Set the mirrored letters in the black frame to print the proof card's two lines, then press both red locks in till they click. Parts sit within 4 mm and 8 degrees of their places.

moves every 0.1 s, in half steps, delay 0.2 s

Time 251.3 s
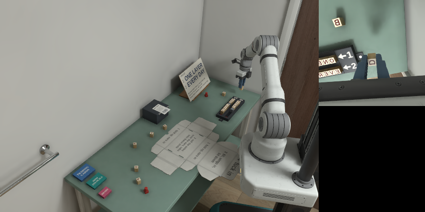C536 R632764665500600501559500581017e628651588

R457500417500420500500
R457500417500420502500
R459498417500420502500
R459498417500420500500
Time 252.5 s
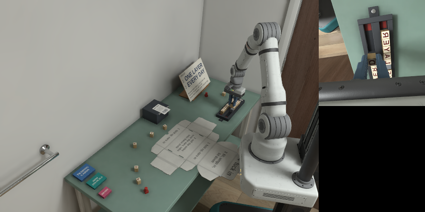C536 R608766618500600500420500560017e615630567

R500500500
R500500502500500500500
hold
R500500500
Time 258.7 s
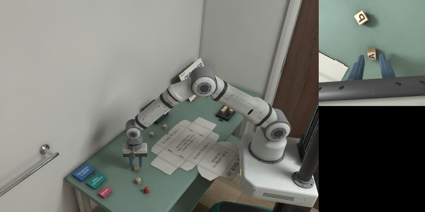C536 R470776504500600500400500496031e540656505

hold
R502500500500500500469
R500500500
hold
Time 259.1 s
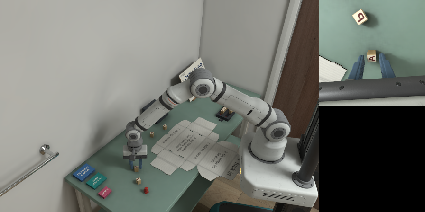C536 R470777505500600500400500496028e540656505

hold
hold
hold
hold
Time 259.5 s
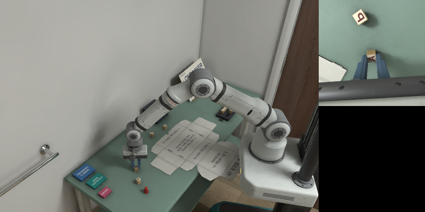C536 R470777505500600500400500496017e540656505

hold
R500474500
R505450505500504500500
R527434522500522500500
R554438544500542500500
R578458564500562500500
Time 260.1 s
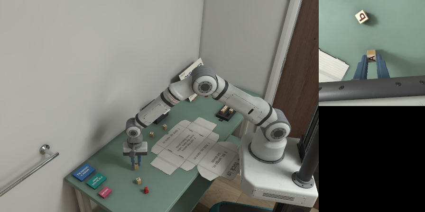C536 R472769506500600500400500502017e544650506

R594484574502576498500
R599500581502582498500
R599500583500582498500
R601498581500580500500
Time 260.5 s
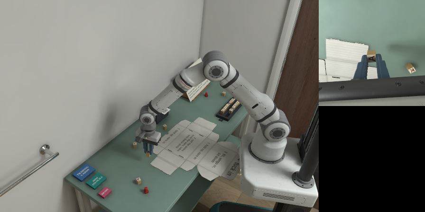C536 R490764521500600500414500551017e555638514

R601498581502580498500
R599500581502582498500
R599500581500582498500
R599500581500582498500
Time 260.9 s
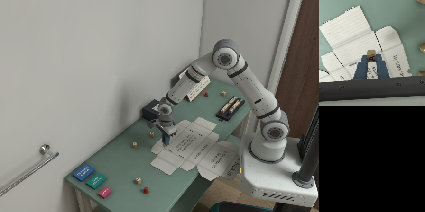C536 R511764538500600500457500590017e565631523

R599500581500580498500
R599500581502580498500
R599500581502582498500
R599498581502582498500
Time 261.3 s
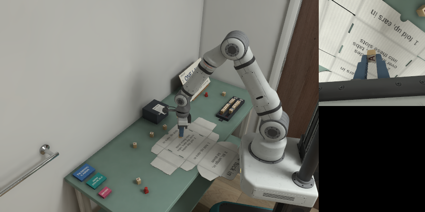C536 R532764555500600499514501599017e576626532

R599498581502580500500
R599500583500580498500
R597500583500582498500
R597500583500582498500
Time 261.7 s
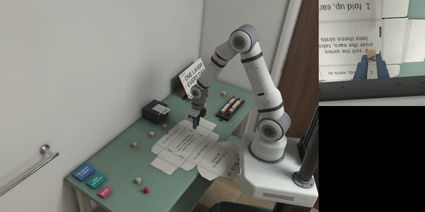C536 R553764572499600500567501574017e587624541

R599500583502582498500
R599500583502580498500
R597500583502580498500
R597500583500582498500
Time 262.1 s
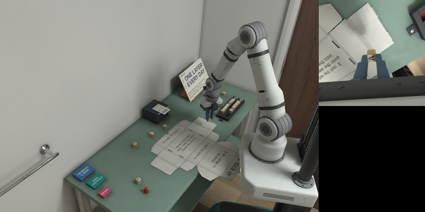C536 R574764589499600500597501524017e598624550

R599500585500582498500
R597500585500578498500
R590502578500572498500
R564512558502554498500
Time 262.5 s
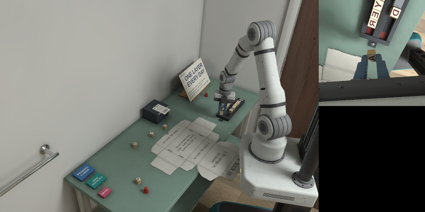C536 R595764606499600499594500466017e609626559

R539522536502532498500
R516518516500514498500
hold
hold
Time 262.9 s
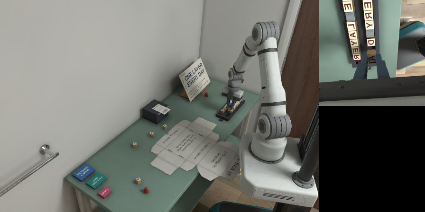C536 R605767614500600500581500441017e614629565

hold
R496510497
R496520497
R496526497
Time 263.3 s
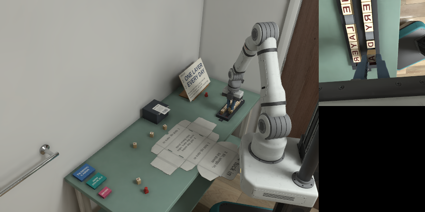C536 R605768614500600500581500441017e613630566

R500524500
R502520502
R503516505
R502510502
